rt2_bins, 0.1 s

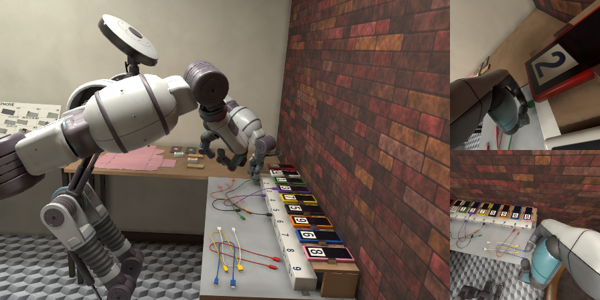R 452 -488 417, -34 50 -80, 90 -7 -42, 9, tips 24 37 133, 26 80 135, 8 54 93. L 675 411 24, -17 -12 -98, 19 -98 8, 0, tips 23 -49 134, 28 -65 136, 9 -56 80. Base. Camera 435 -1366 707, 4 96 -28, 100 -2 6

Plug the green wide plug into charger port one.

0 128 128 128 128 128 128 235 128 128 128 128 128 128 128 128 128 131 127 128 128 128 128 255 128 128 128 128 128 128 128 128 128 128 128 128
